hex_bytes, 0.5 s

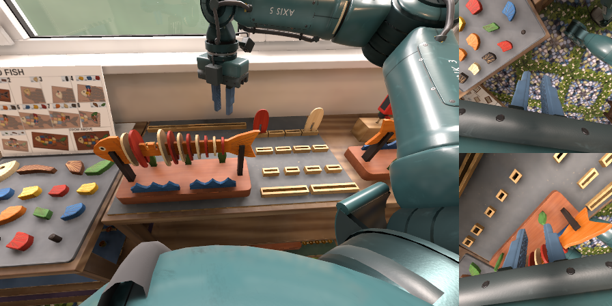R -16 230 402, 0 100 -1, 86 0 -51, 26. L -411 183 80, -1 100 0, 73 1 -68, 17. Base. Head -24 45. Camera 1173, 0 71 71, 100 0 0

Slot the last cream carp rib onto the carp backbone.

CE6B428EF80B803BBBC37800800800800800800D85800800800800800
